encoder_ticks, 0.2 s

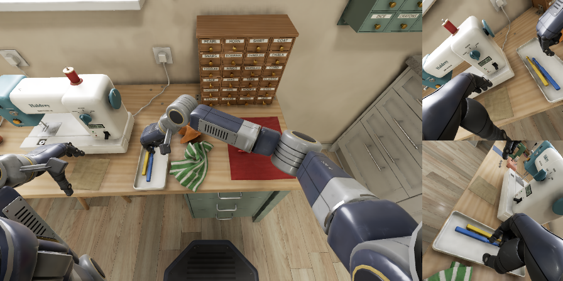R joints -6 60 -70 66 67 -58 -20, 450 189 337, -1 -1 -100, 14 99 -1, 12, tips 15 28 125, 15 66 126, 6 43 74, -10 41 66, -21 39 59. L joints 85 19 -38 131 34 -109 -14, 330 380 430, 0 0 -100, -98 -17 0, 96, tips 15 12 123, 21 -106 124, 4 -106 125, -13 -107 122, -28 -104 102. Torso joints 586. Base. Head 0 55. Camera 105 2 903, 57 0 -82, 0 -100 0
1982,2729,1249,2795,2806,1383,1818,12,15,28,125,15,66,126,6,43,74,-10,41,66,-21,39,59,3018,2263,1617,3534,2434,811,1890,96,15,12,123,21,-106,124,4,-106,125,-13,-107,122,-28,-104,102,586,0,0,2048,2048,2674

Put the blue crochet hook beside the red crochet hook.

1920,2734,1267,2710,2854,1402,1717,12,15,28,125,15,65,126,6,43,74,-10,41,66,-21,39,59,3019,2261,1617,3534,2433,812,1889,96,15,12,123,21,-106,124,4,-106,125,-13,-107,122,-28,-104,102,586,0,0,2048,2049,2674
